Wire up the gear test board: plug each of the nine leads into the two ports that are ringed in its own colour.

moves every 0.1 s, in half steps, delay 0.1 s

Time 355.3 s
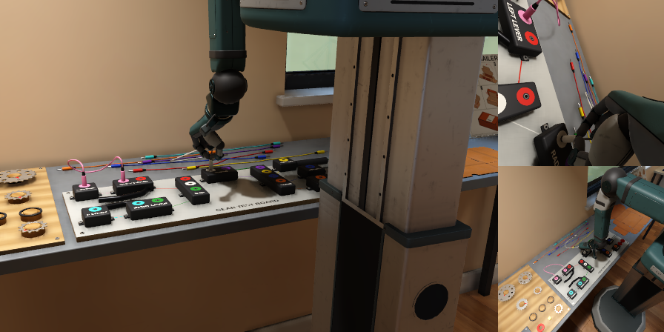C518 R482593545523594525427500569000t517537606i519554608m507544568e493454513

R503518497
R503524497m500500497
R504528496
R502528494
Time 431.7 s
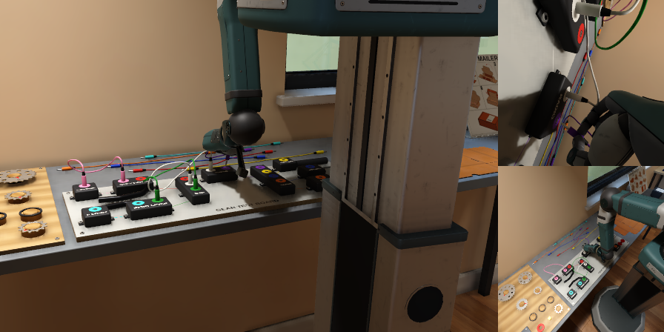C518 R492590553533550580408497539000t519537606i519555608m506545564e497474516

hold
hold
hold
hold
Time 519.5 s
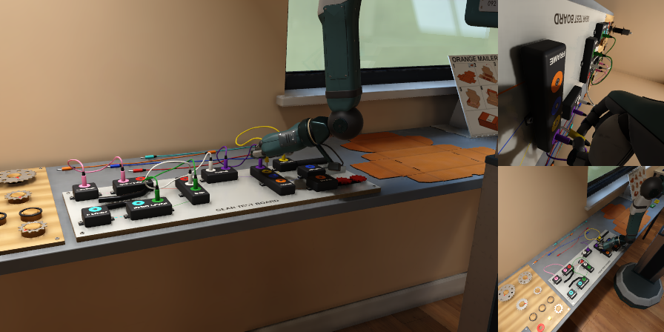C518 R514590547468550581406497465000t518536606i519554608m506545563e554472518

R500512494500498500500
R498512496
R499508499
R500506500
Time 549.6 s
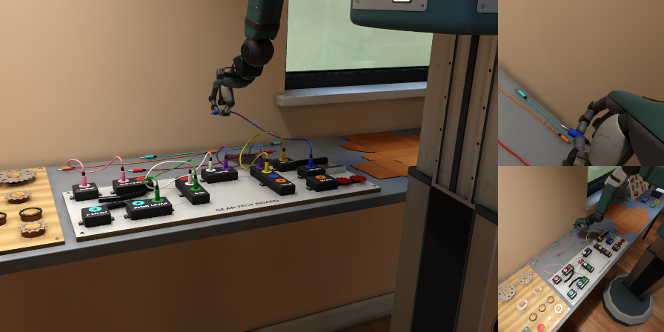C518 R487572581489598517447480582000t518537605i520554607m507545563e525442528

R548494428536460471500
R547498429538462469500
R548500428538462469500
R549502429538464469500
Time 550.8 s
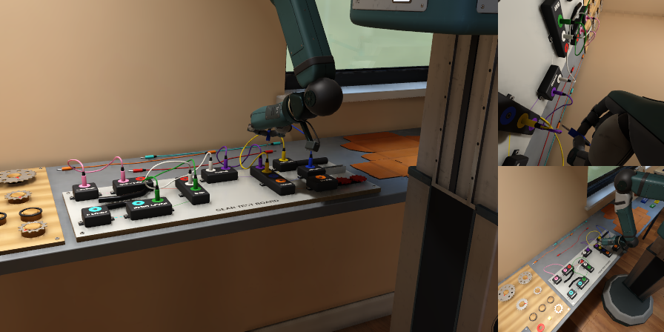C518 R517577542507555583401495512000t518537605i519555608m507545563e520463527

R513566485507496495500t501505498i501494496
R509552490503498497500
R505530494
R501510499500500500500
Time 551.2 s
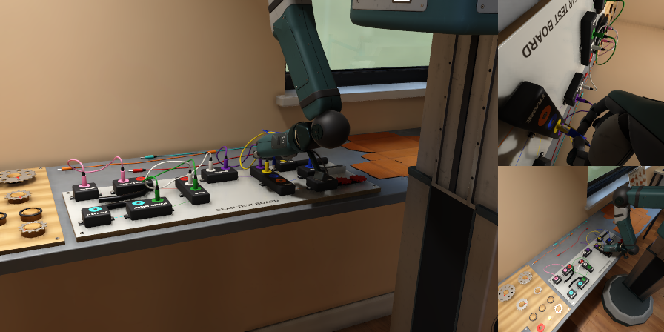C518 R519589539507550586400498509000t518536606i520555608m507546562e521480526

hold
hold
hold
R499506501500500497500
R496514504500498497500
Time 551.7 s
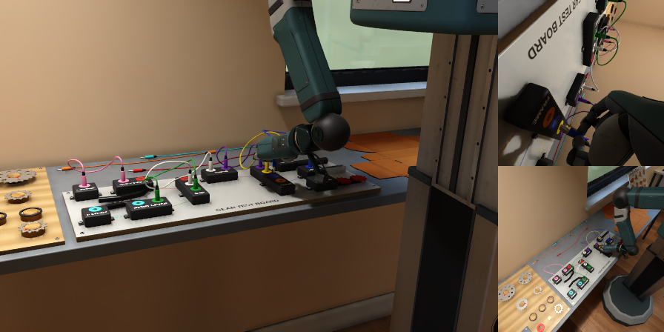C518 R519590539507550586400498509000t518536606i519555608m507546562e521481526

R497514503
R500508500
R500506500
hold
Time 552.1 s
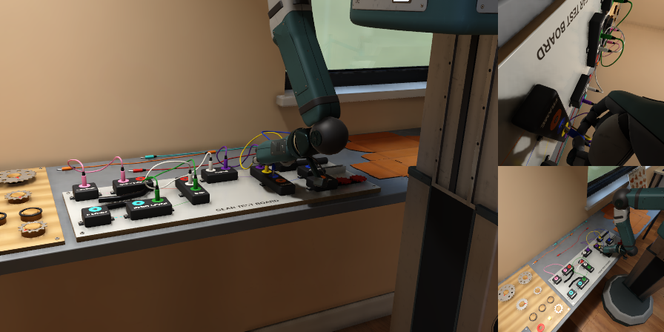C518 R519592539507550586400499509000t518536606i519555608m507546562e521483525

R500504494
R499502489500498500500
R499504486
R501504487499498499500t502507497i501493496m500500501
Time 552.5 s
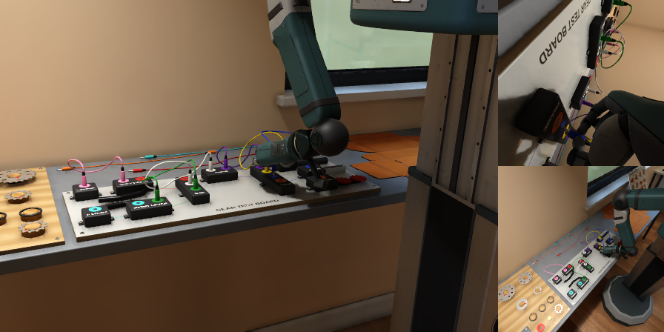C518 R519593538506550586400499508000t518536606i519555608m507546562e521484525

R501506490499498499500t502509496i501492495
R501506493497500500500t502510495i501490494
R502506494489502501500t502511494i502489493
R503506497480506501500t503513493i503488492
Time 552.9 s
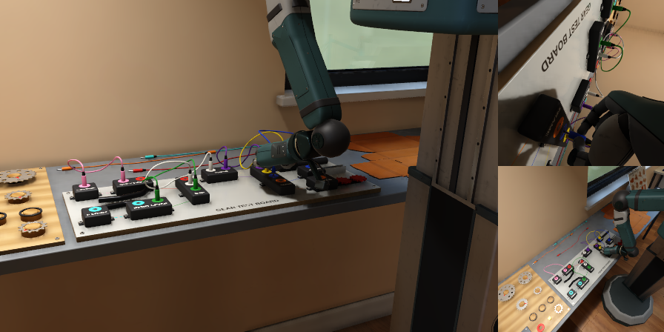C518 R519593536506551586400499507000t517536606i519555608m507546563e520484524

R501506501473512503500i503487492
R500504506473514503500
R501504501489506501500
R501504496504496498500
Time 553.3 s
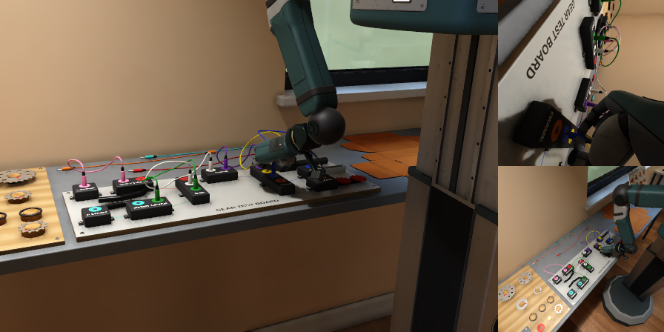C518 R519594537510565576401499514000t517536606i519555608m507546563e520478526

R500504497504498498500
R500504500494504500500
R501502501492504501500
hold
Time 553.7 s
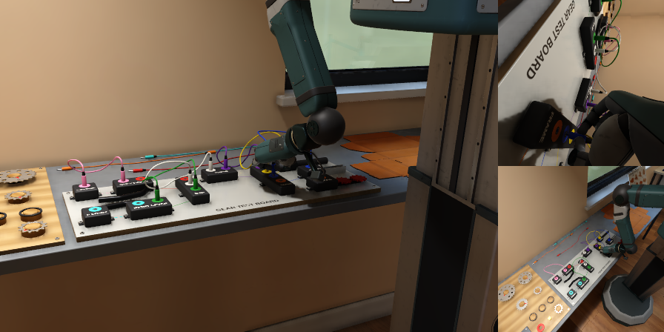C518 R519594537510565575401499515000t517536606i519555608m507546563e520477526

hold
hold
R501504501479514508500t503510495i502490494
R502502504460528515500t501503498i501496498
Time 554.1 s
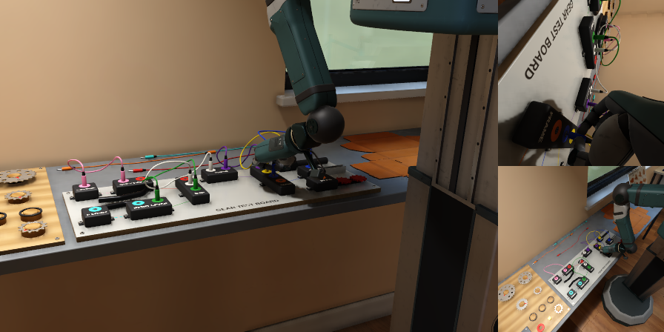C518 R519595537512569571402498518000t517536606i519555608m507546563e520475526

R503494505447540517500t500499500i500501500
R502486507446544519500t500496501i500503500
R500480506454540516500t499495501i499505500
R502480504467530511500t500496500
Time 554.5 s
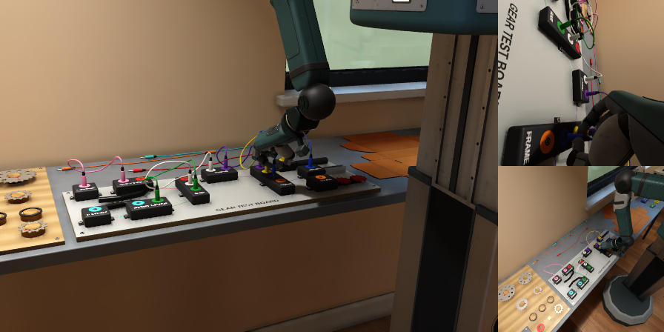C518 R520593536518591538411498546004t517533607i518558609m507546563e522460529

R500488503482516505500t500499500i499504500m500499502
R499496501493506502500t501505499i501494499m499498511
Ri501494499
hold
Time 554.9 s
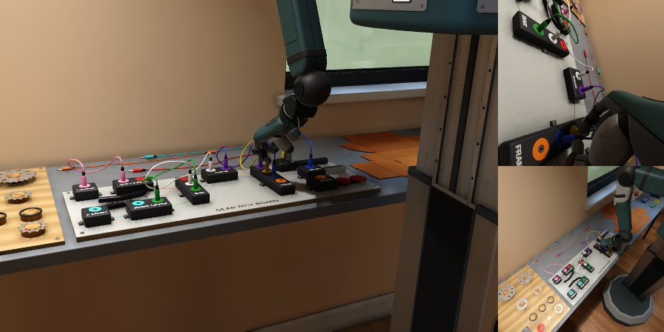C518 R520592536518594528415500553000t518535606i519556608m506543571e523456529

Rt500503500i501495499
Ri501495500
Rt500499500i499500500
Rt501506496i501492495m500500499
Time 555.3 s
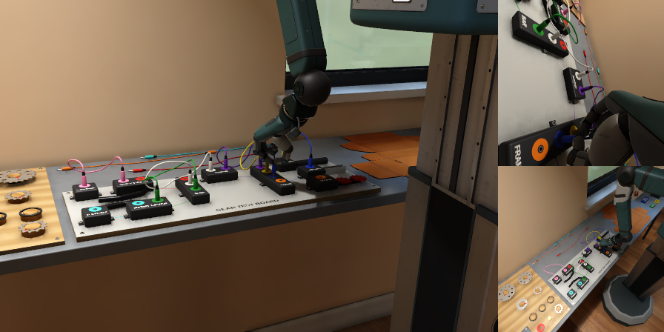C518 R519592536518594529415500553000t518536607i519554609m506543573e523456529

Rt502516490i503484489m500500497
Rt503522486i505479484
R500504497m500500497
R498508496500498500500t503522485i505479483m500500497
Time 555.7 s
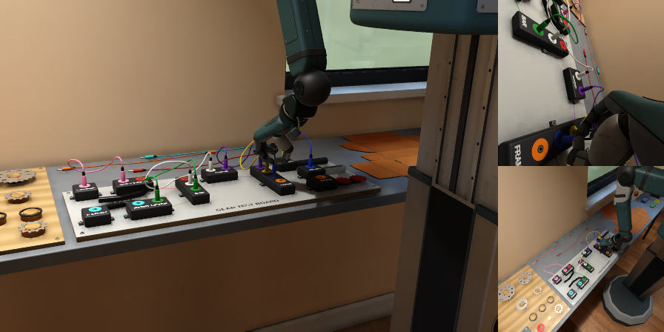C518 R519592536518594529415500553000t518536606i519554608m506543570e523456529

R498514496m500500497
R501518496m500500497
R503522497
R503524497m500500497
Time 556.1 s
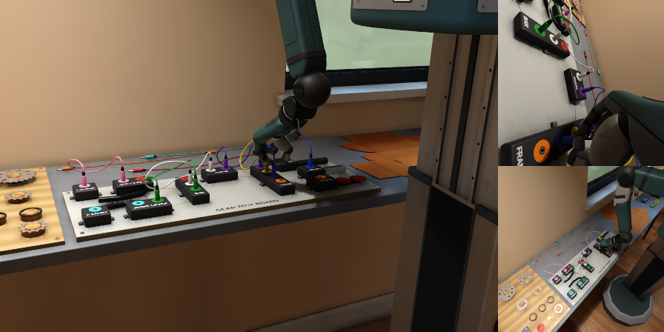C518 R519593536518594529415500553000t517536606i519554608m506544567e522457529

R503522500
R504526498i505479484m500500497
R503526497
hold
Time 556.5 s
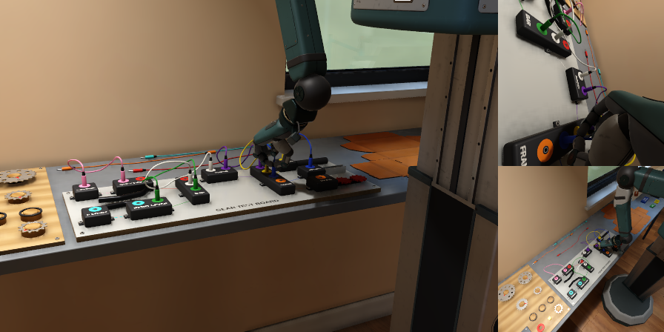C518 R519594536517594530415499553000t517536605i519554607m506544564e522458529

R501516499i505479486m500501499
R501510499t504522487
R501506501t502517491i503485491m500500502
R503504500t501506497i501498497m500499504
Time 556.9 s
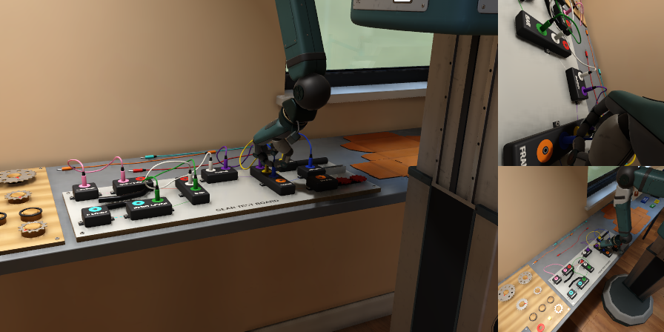C518 R519594536518594529415500553000t517535606i519553608m506544563e522458529

R500494497t500498500i499507500m500499509
R498484493500498500500t501497501i499509500m500500506
R498484496t500496501i498509501
Ri499504501m500500502
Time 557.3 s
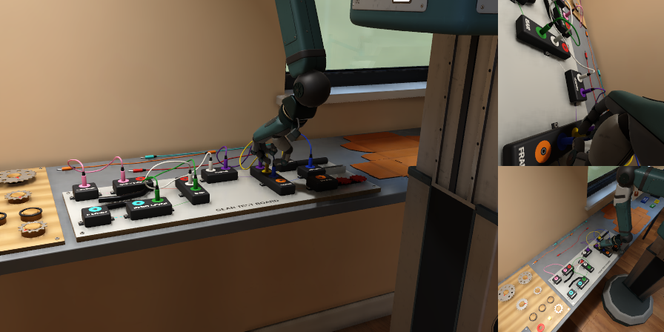C518 R519591535518594529415500552004t518533607i518561608m506543571e522456529

Rt500499500i499500500m500500502
Ri500499500m500500502
R499498499t500498500i500501500m500500502
R496478496500498500500m500500502
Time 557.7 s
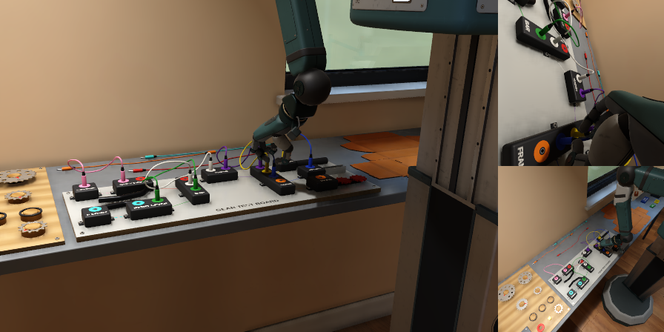C518 R519591535518594529414500552006t518532607i518562608m506543573e522455529

R495456493t500499500
R500436503501500501500
R508424518503506503500
R517420541506512505500
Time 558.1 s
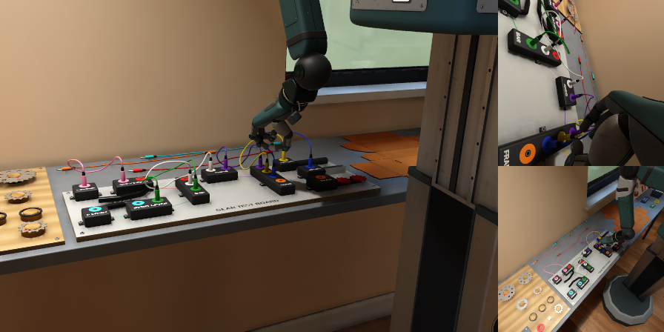C518 R519579536517594530415499553007t518531607i518563608m506543574e524443527

R528428562509518508500
R536452577515522510500
R539478583516524512500
R537498576516520512500
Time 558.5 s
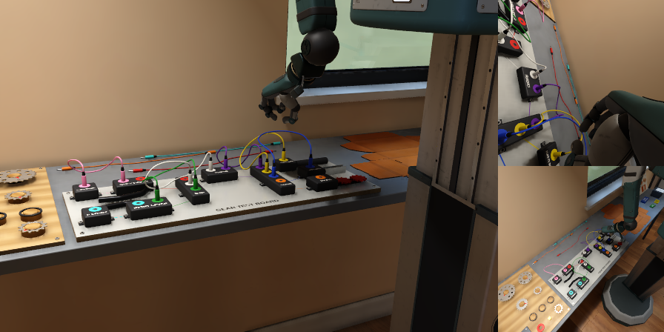C518 R524568548515592535423489562007t518531607i518563608m506543574e532434529

R533506569515518508500
R526512552512512505500
R519516538506508502500
R511512521
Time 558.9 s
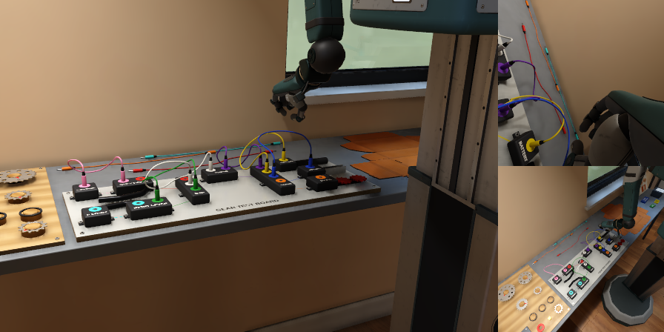C518 R530570563515590541431479570007t518531607i518563608m506543574e540440535

R505506507500502500500
hold
hold
B500500501
B499500509
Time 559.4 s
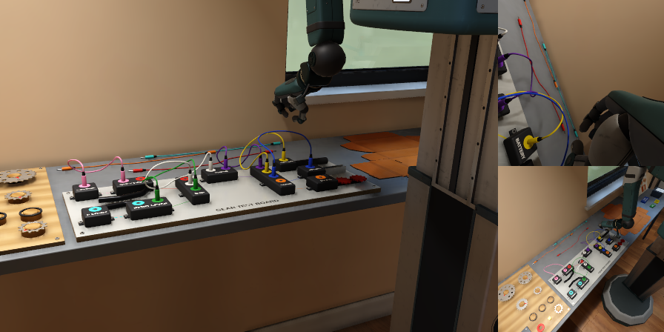C518 R531571563515590541432479570007t518531607i518563608m506543574e541440535

B497500524
B495500542
B494500556
R499500499 B493500566
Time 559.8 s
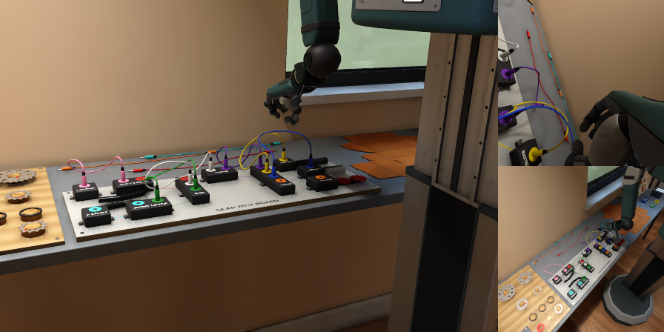C518 R524571559512590542426479565007t518531607i518563608m506543574e537440533

B493499570
B493499568
B494500561
B494500550
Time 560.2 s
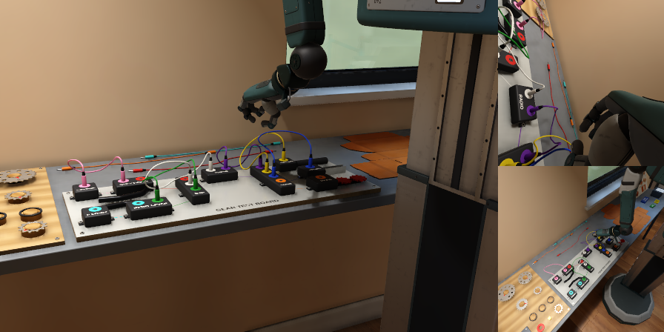C518 R507571544502590544414479547007t518531607i518563608m506543574e525440521

B496500536
B498500519
R501500501
hold
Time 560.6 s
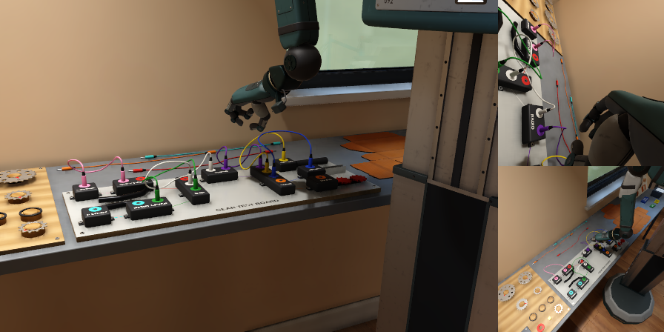C518 R503571539499590544411479541007t518531607i518563608m506543574e522440517

hold
hold
hold
hold
R506502524496508502500
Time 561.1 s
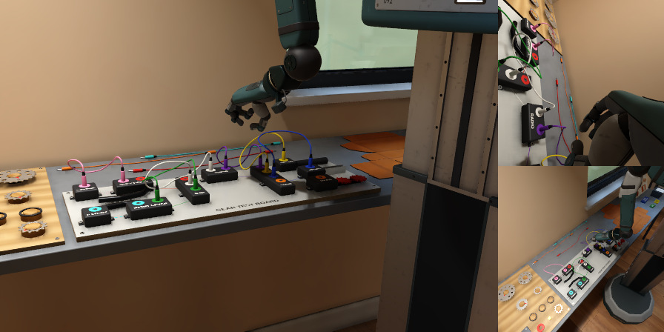C518 R503571539499590544411479541007t518531607i518563608m506543574e522440517

R510502552493516502500
R516504576489522504500
R518504588488526505500
R523506601486530504500
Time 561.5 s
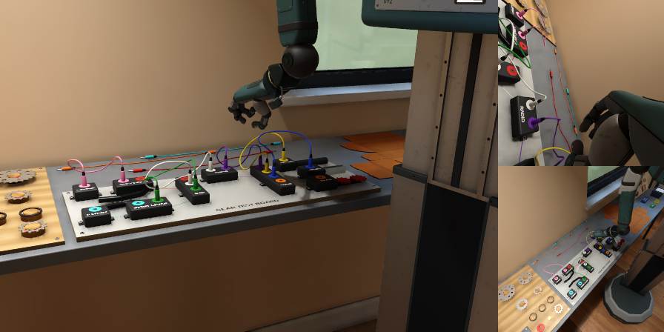C518 R505571549502592540416480550007t518531607i518563608m506543574e527439520

R527506612485530505500
R529506619485532505500
R529506619483530507500
R529506619485530508500
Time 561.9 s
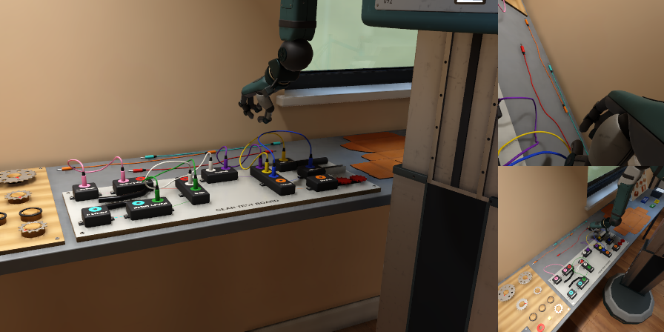C518 R510573574506596526432485572007t518531607i518563608m506543574e538440528

R529506621485530508500
R529514619488528508500
R528524613488526508500
R524546593490520505500
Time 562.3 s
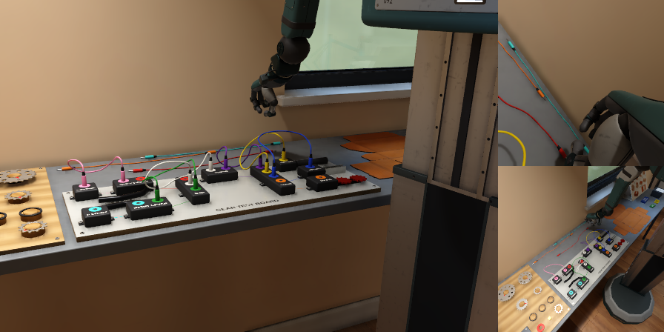C518 R516576598505599514449490586007t518531607i518563608m506543574e546448534

R518566570493514505500
R511576542497508503500
R509574524
R505564512501502501500
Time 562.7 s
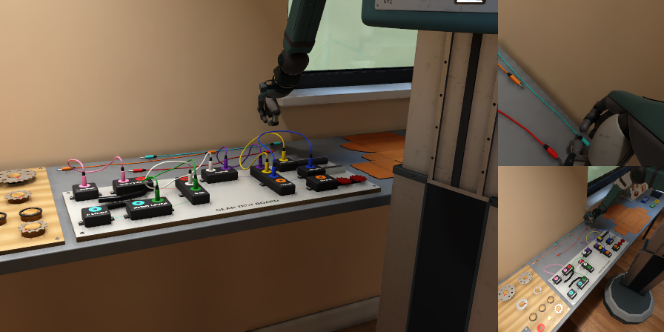C518 R518587611504600509458494590007t518531607i518563608m506543574e548463536

R502550507
R500528503
hold
R500500500
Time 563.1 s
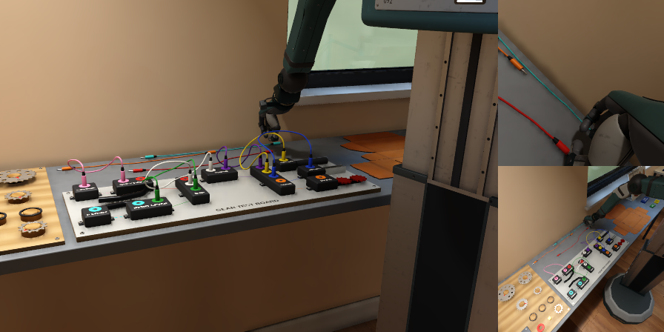C518 R519598613504600509459493591007t518531607i518563608m506543574e549475536

hold
R500502500
R497518500
R496536499500498500500
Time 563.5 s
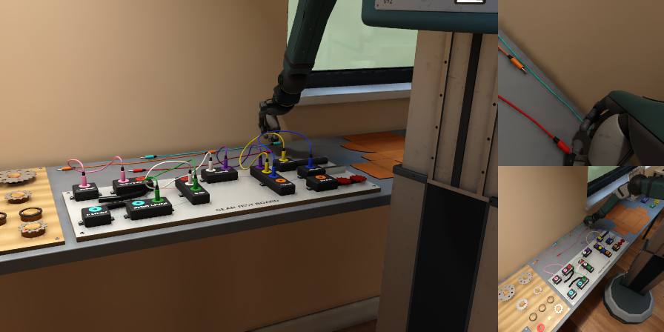C518 R519599613503600509459493591007t518531607i518563608m506543574e549477535

R496544499
R497540500501498499500
R500532500
R501522499t500505500i501494500
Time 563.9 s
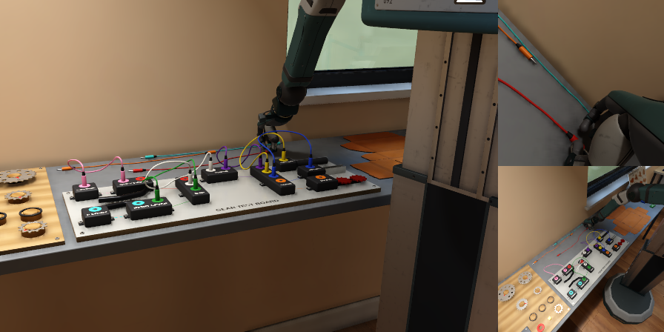C518 R518608613504599510458493590007t518531607i518563608m506543574e550487533

R500512500
hold
Ri500495500
Ri500495500
